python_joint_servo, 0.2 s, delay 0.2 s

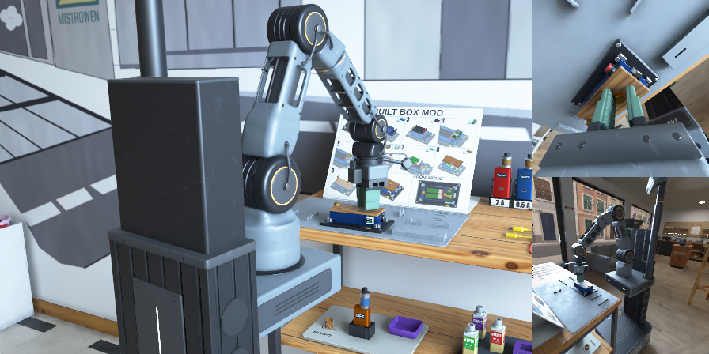R joints 4 14 124 0 42 -155, 423 -25 912, 0 0 -100, -48 -88 0, 21. Torso joints 468. Base. Camera -756 -711 1281, 74 64 -21, 65 -76 -3
arm.servo_j([0.069, 0.251, 2.162, -0.002, 0.729, -2.705])
arm.gripper.move(0.021)
torso.move(0.468)
base.move(0.000, 0.000, 0.000)

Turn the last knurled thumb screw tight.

arm.servo_j([0.069, 0.251, 2.162, -0.001, 0.729, -2.246])
arm.gripper.move(0.008)
